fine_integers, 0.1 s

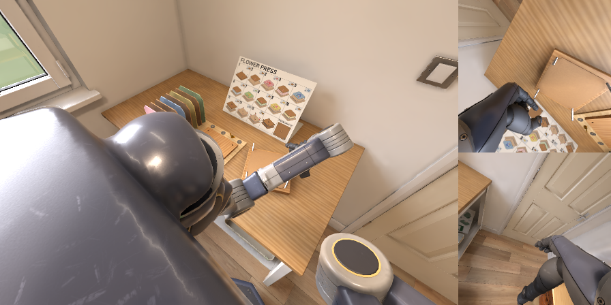R 421 -257 1054, 0 0 -100, 100 0 0, 96, tips 15 -12 123, 21 106 124, 4 106 125, -13 107 122, -28 104 102. L 515 342 972, -1 89 -46, -53 39 75, 4, tips 14 -34 124, 15 -61 126, 6 -43 74, -10 -40 66, -21 -39 59. Base. Head 58 50. Camera 75 66 1507, 34 54 -77, 85 -53 0
42064,-25693,105374,-22196,-22204,36,9600,1494,-1202,12307,2112,10564,12424,394,10632,12533,-1255,10667,12163,-2815,10435,10223,51544,34160,97190,-6892,23696,14445,365,1447,-3356,12389,1539,-6100,12568,580,-4343,7412,-998,-3997,6603,-2138,-3900,5931,0,0,0,10096,8731

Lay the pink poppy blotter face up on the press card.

42052,-25651,105401,-22206,-22212,18,9600,1492,-1200,12307,2112,10562,12425,393,10631,12533,-1256,10666,12164,-2816,10434,10224,47962,38781,99261,-8835,23093,13983,428,1447,-3340,12393,1512,-6118,12569,567,-4326,7402,-1002,-4005,6590,-2112,-3906,5893,1,1,-1,10097,8731
